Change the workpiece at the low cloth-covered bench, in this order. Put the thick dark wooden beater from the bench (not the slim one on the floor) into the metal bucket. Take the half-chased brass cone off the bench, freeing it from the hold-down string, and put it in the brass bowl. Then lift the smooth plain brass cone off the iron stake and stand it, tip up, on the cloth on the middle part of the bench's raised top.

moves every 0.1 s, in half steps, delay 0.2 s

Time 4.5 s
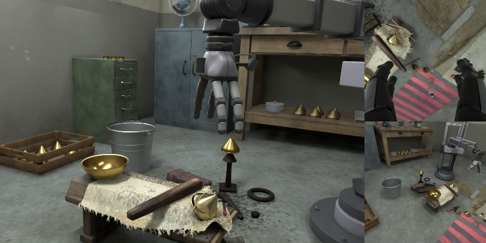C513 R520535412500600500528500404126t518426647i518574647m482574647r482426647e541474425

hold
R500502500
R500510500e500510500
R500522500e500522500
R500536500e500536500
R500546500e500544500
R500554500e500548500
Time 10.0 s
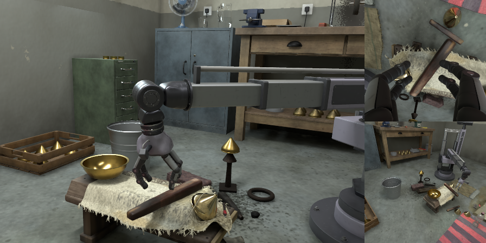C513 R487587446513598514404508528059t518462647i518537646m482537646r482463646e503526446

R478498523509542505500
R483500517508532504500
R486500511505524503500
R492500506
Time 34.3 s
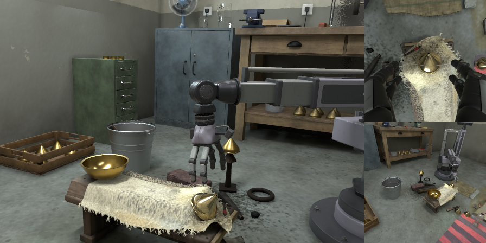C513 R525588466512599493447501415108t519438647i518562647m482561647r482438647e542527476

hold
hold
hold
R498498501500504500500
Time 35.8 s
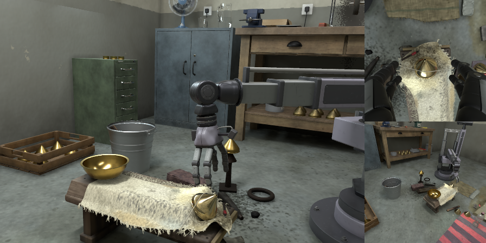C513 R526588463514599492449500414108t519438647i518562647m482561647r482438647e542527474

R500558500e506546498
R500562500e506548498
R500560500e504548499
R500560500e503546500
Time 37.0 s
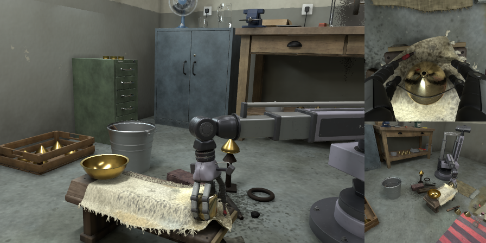C513 R526615463514599492449500414108t519438647i518562647m482561647r482437647e542554474

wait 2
Rt500502500i500499500r500502500
Rt500508500i500493500m500494499r500508500
Rt500512500i500488500m500490499r500512500
Ri500488500m500489500r500513500
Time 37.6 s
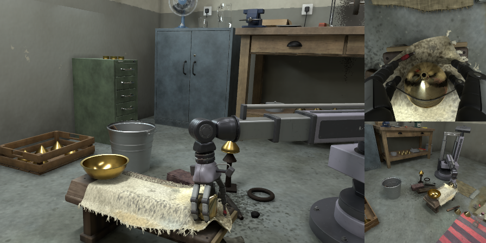C513 R526615463514599492449500414108t519438647i518561647m482561647r482437646e542555474

Rt500507500i500488500m500488500r500513500
Rt500504500i500488500m500500501r500513500
Rt500504500i500489500m500501500r500501501
Rt500505500i500495500
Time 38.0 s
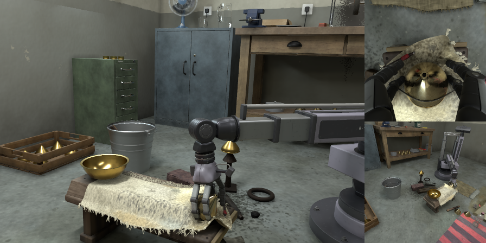C513 R526615463514599492449500414083t519450647i518549647m482553646r482448646e542555474

Rt500507500i500496500
Rt500508500
Rt500498500m500498500r500502500
Rt500506499i500483497m500481500r500518499
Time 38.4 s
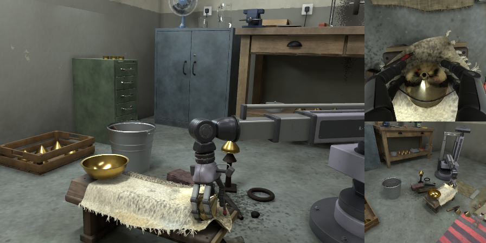C513 R526615463514599492449500414068t519455647i518540647m482555647r482448647e542555474

Rt500517497i500468491m500464496r500535495
Rt500530493i500457484m500450490r500549489
Rt500526493i500465485m500450488r500550487
Rt500488502i500515503m500488500r500514500
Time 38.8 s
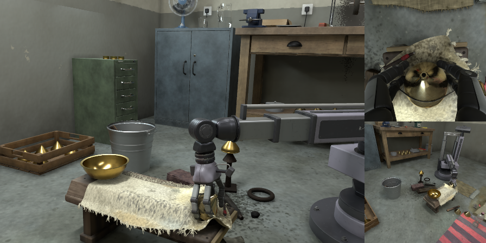C513 R526615463514599492449500414047t519464646i518527645m482552647r482449646e542555474

Rt499480504i500525504m500487500r500517500
Rt499477504i500530504m500485500r500520500
Rt500492501i500518501m500481499r500522499
Rt500501500i500503500m500478499r500524499
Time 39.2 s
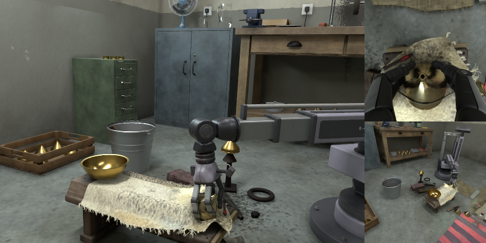C513 R526615462514599492449500414043t519468646i518527646m482550647r482449646e542555474

Ri500495500m500476498r500527498
Rt500503500m500473498r500529498
Ri500496500m500471497r500531497
Rm500469496r500534496
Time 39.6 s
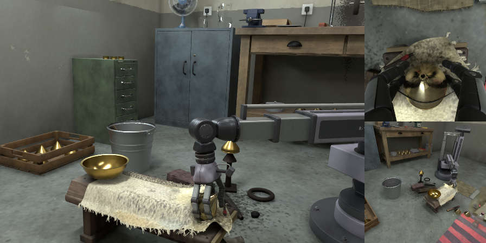C513 R526615462514599492449500414065t518461647i518542647m482550647r482449646e542555474

Rm500467496r500536496
R497492500m500465495r500538495e501492502
R497484500m500462494r500540494e501484502
R497478500m500460493r500542493e501480502
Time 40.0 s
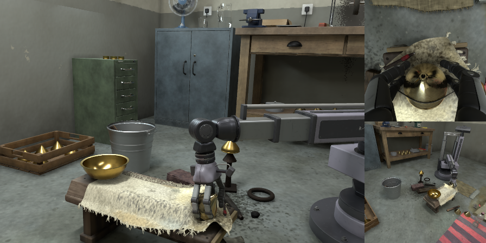C513 R526615463514599492449500414060t518462647i518538647m482550647r482450647e542555474

R498486501m500458492r500544491
Rm500456491r500546490
Rm500454490r500547489
Rm500453489r500548488
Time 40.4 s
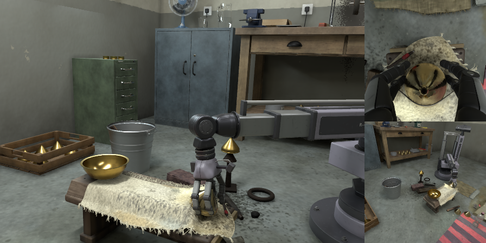C513 R527612462515598492449501414060t518462647i518538647m482550647r482450647e542552474

Rm500451489r500550488
Rm500450488
hold
Rr500550487
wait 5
R502500499
R506500495
R512500493
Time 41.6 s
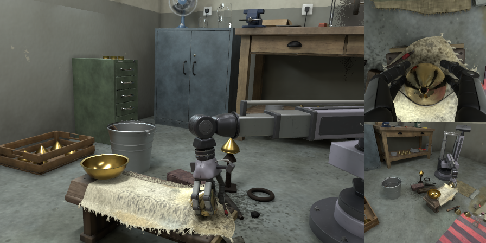C513 R527612462515598492449501414060t518462647i518538647m482550647r482450647e541552474

R515500490
R520500489
R520500489
R516500492
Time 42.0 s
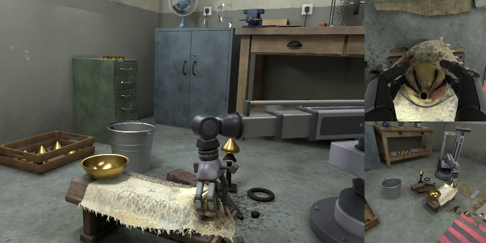C513 R529612461515599492449500414060t518462647i518538647m482550647r482451647e544552473

R513500494
R507500496
hold
hold
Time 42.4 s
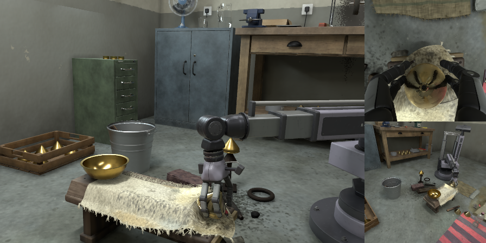C513 R532612459514599492449500414060t518462647i518538647m482550647r482451647e547552471

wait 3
R500496500
R500484500e503484500
R500468500e503468500
R500454500e503458500
R500444500e501454502
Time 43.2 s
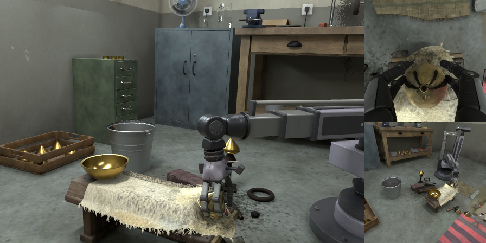C513 R533611459514599492449500414060t518462647i518538647m482550647r482451647e548551471

R500440500e500452503
R500438500e500452503
R500440500e501454502
R500440500e503452500
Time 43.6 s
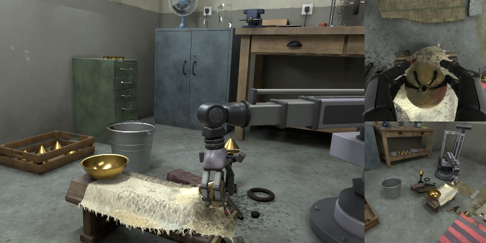C513 R533602459515599492449500414060t518462647i518538647m482550647r482451647e547541471

R500442500e503454500
R500444500e504454499
R500454500e506454498
R500472500e506470498
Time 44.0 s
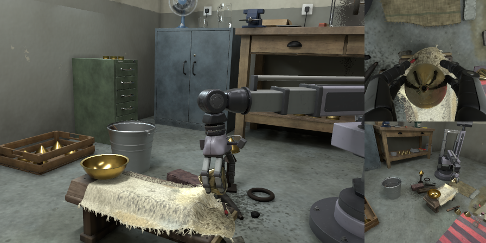C513 R533592459515598491449500414060t518462647i518538647m482550647r482451647e547531471

hold
R500502500
hold
hold
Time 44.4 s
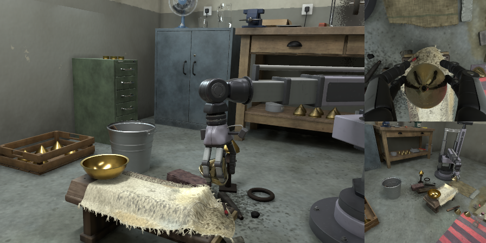C513 R533586459514599492449500414060t518462647i518538647m482550647r482451647e548525471

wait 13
R484500508
R464500519
R438500535
R423500545
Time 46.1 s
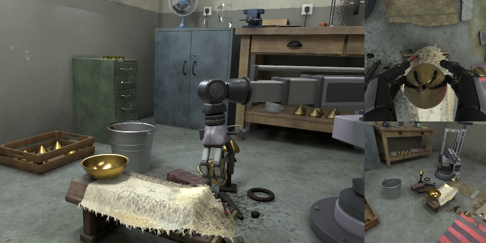C513 R531586460514599492449500414060t518462647i518538647m482550647r482451647e547525471

R408500552
R402500554
R402500554
R402500554500500503500
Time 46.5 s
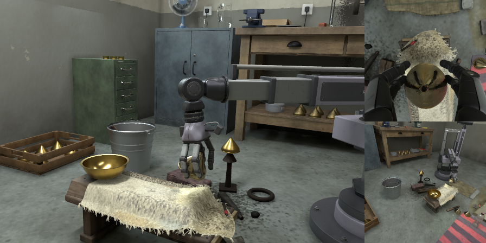C513 R515586469515599492449500414060t518462647i518538647m482550647r482451647e533525478

R405500555
R405500555
R405500555
R402500554
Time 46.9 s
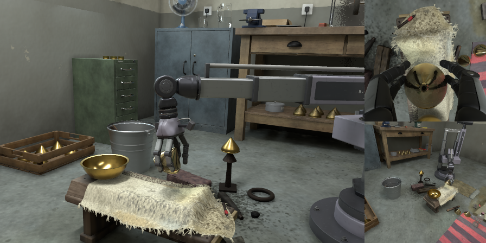C513 R495586480514599491449500414060t518462647i518538647m482550647r482451647e513525488

R402500554
R402500554
R407500553
R402500554
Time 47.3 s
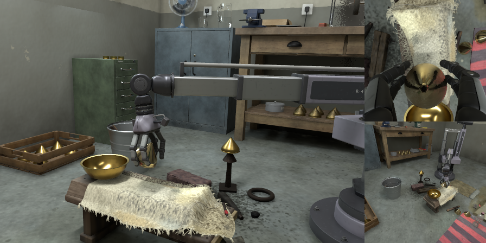C513 R475586491514599491449500414060t518462647i518538647m482550647r482451647e494525497

R404500553
R404500553501500502500
R408500552
R413500548
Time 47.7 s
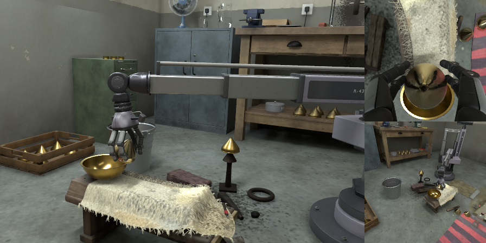C513 R455586502514599491449500414060t518462647i518538647m482550647r482451647e474525507

R431498539
R452498529
R476500515
hold
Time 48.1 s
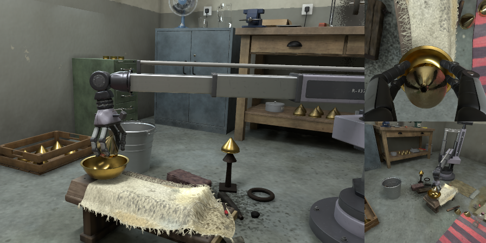C513 R439586511514599492449500414060t518462647i518538647m482550647r482451647e457525515

R500500500
hold
hold
hold
hold
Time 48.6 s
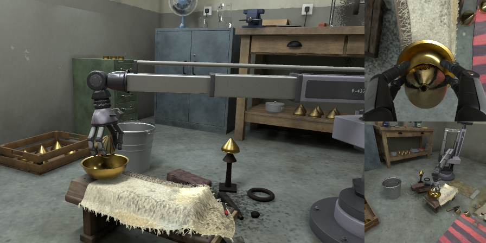C513 R437586513513599492449500414060t518462647i518538647m482550647r482451647e454525517

R500508500e502508499
R500522500e502524499
R500542500e503538497
R500554500e503546497
R500560500e505548496
R500560500e503548497
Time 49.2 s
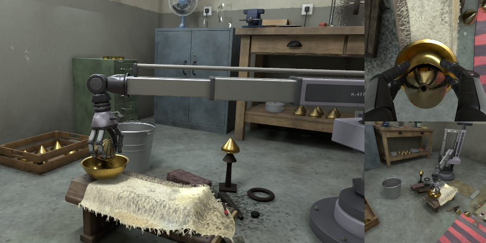C513 R437590513513599492449500414060t518462647i518538647m482550647r482451647e454529517

R500554500e502548499
R500542500e498542501
hold
hold
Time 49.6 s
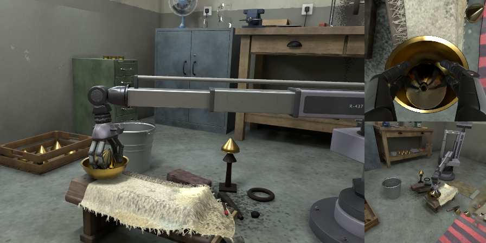C513 R437600513513599492449500414060t518462647i518538647m482550647r482451647e454539517

hold
hold
hold
Rm500455491r500545491
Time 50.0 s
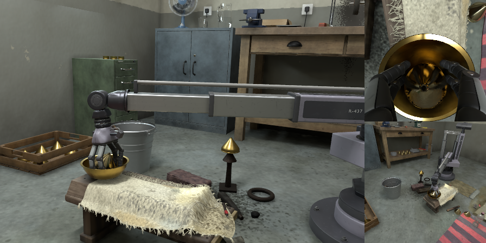C513 R437603513513599492449500414060t518462647i518538647m482550647r482451647e454542517

Rm500509500r500492500
Rm500511500r500490500
Rm500512499r500488499
hold
Rm500499500r500498499
Rm500495500r500500499
